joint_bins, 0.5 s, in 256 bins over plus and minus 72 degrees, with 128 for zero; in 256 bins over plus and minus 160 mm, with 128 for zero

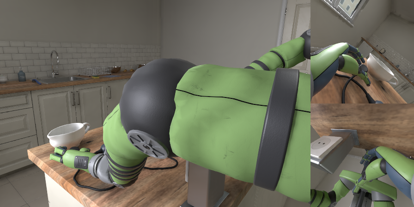R joints 24 60 35 94 -5 77 54, 460 -49 112, -80 58 13, -7 12 -99, 84, tips 15 -9 143, 23 90 144, 6 90 144. L joints 11 76 16 71 8 -56 34, 949 168 35, 87 -41 -26, -46 -87 -16, 58, tips 15 -4 146, 23 -77 144, 6 -78 144. Torso joints 540. Camera 320 489 363, 64 -73 -24, -75 -66 0

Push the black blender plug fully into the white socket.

128 128 128 128 128 128 128 181 128 128 128 128 128 128 128 128 128 127 130 129 125 133 125 126 124 128 127 129 128 130 128 128 129 128 128
